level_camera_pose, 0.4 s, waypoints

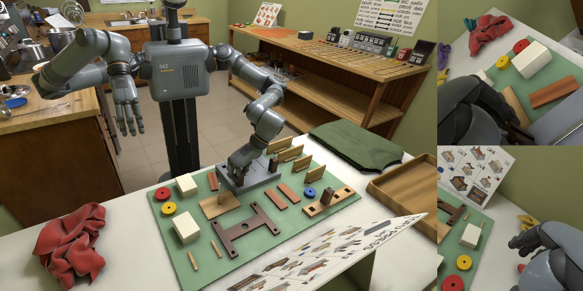R -254 365 613, 0 100 0, 31 0 -95, 96, tips 17 -13 122, 29 106 123, 6 107 125, -18 107 121. L 73 579 596, 2 100 1, 89 -2 45, 18, tips 16 -27 123, 25 -62 125, 6 -61 125, -14 -43 56. Camera 672, 0 60 80, 100 0 0
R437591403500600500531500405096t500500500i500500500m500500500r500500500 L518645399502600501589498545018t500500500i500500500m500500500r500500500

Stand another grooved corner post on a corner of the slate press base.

R437591403500600500530500405096 L518645399502600501589498545028t500506500i501492500m500492500r500500502
